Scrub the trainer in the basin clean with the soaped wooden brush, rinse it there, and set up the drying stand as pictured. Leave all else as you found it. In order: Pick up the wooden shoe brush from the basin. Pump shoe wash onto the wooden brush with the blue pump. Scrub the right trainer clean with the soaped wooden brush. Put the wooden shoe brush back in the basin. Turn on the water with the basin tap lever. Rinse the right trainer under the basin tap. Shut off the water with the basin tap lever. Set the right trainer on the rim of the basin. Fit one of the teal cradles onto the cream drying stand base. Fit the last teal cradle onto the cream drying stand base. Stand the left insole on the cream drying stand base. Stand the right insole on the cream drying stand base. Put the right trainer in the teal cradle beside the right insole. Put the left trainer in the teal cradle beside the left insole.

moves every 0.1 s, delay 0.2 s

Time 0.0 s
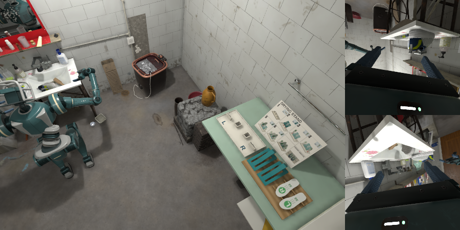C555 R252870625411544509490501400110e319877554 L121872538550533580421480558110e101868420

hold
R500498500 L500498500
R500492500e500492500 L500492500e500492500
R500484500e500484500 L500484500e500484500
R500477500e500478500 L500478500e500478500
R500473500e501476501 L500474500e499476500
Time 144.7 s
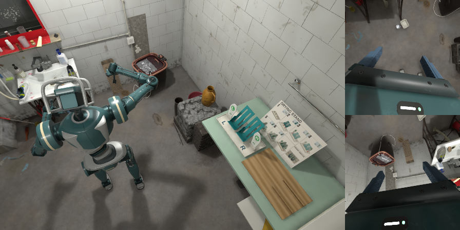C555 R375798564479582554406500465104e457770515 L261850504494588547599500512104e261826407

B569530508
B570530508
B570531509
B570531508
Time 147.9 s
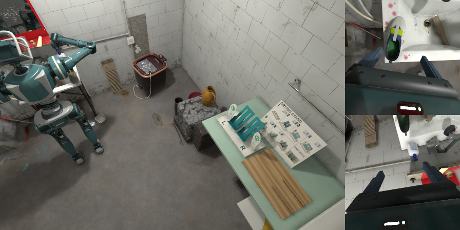C555 R239809652474582551411500455104e327774613 L131855577489588546597500523104e145826479

R493565492 L489520487
R493565492
R493565492500499500500 L500501500
R493565492
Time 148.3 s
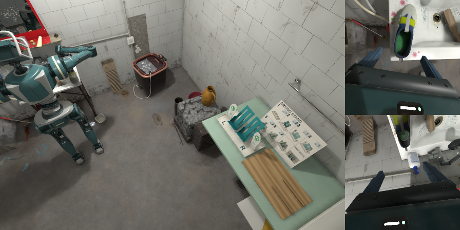C555 R236833649474582551411499455104e326781612 L126864571489588546597500524104e146826473

R493564492
R493559493
R496538496
R499515498
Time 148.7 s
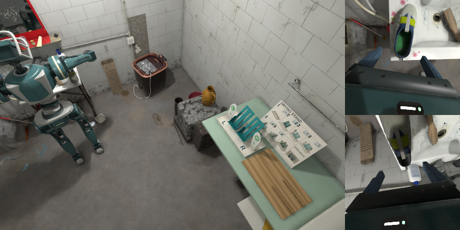C555 R233863645473582551411499454104e319795610 L126864571488588546597500524104e146826473

hold
R500500500500500499500
hold
hold
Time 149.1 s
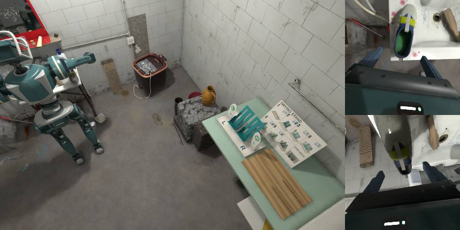C555 R232867645473582551411499454104e318797610 L126864571488588546597500524104e146826473

R495514510 L498516508499500500500
R489528520499499500500 L497532516
R488534522 L496537519499500500500
R490530520 L496531516
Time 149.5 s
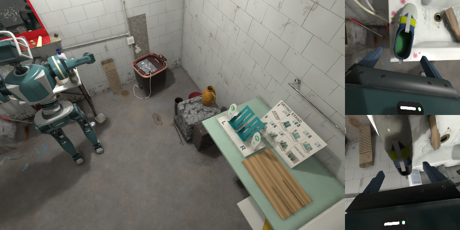C555 R230873649474582550411500454104e314800610 L126871574489589545597500524104e147827476

R492528517 L497528514
R492525515500500500460 L497526513500500501460
R495516510500500500460 L498517508500500501460
R498506504501500500460 L499506503500500500460
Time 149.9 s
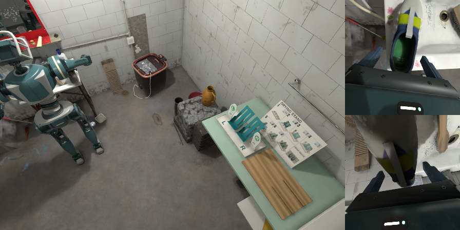C555 R226885656473583550412500453103e305805610 L124883581488589544597501524103e150830484

R501500500501500500460 L500500500500500500460
R500499499500500500460 L500500500500500500460
R500500500500500500460 L500500500500500500460
R500500501500500500460 L500500500500499500460
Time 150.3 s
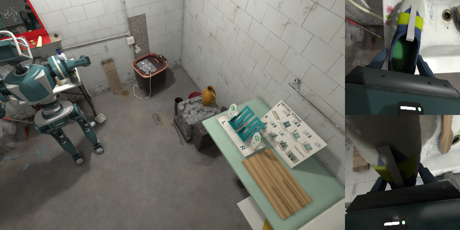C555 R226886657473582550412500453071e304806610 L124885582488589544597501524071e151830485

R500500501500500500490 L500500500500500500490
R500500501500500500490 L500500500500500500490
R500500500500500500490 L500500500500500500490
hold
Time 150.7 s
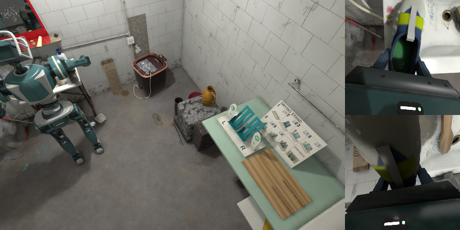C555 R225886657474582550412500453066e304806610 L124885582488589544597501524064e151830485

hold
hold
hold
hold
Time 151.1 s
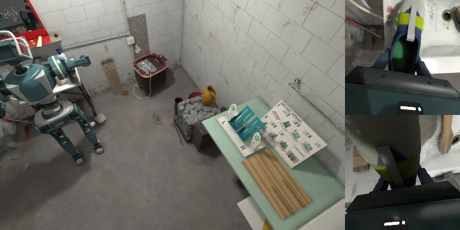C555 R225886657474582550412500453066e304806610 L124885582488589544597501524063e151830485

hold
R500497500 L500497500
R500481500 L500482500
R500462501500501500500 L500464501
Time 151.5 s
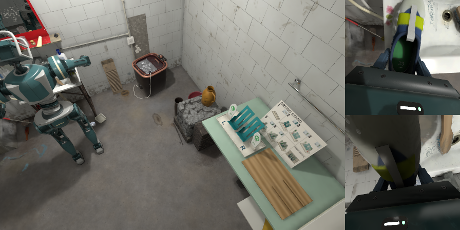C555 R226886657473582550412500453066e304806610 L124885582488589544597501524063e151830485

R502450502499505502500e515476509 L501453503502499500500
R505448503498510505500 L503451505504498501500
R510444507496517510500 L506447511507496503500
R514440510495524514500 L509443515509495504500
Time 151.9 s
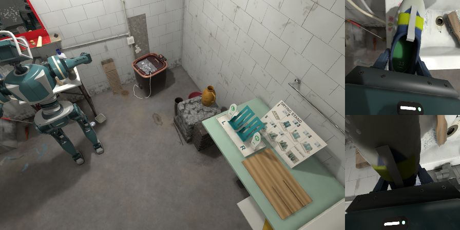C555 R227868658475582551409497460066e310798613 L125867583487588546597501526064e147828484

R516439512494529517500 L513440518511494505500
R515439511494531518500 L513439519512493505500
R513440510493532518500 L513438520513493505500
R510441508492532519500 L513438520513493506500
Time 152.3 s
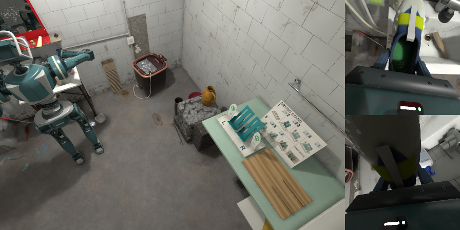C555 R232846662476581553403476493066e316792613 L128846589478581555594503533064e147827487

R506444506492532519500 L514439521513493506500
R503447505492531519500 L515439521513493505500
R498451503491531519500 L517442523512494505500
R494453501491531519500 L520445526511494505500
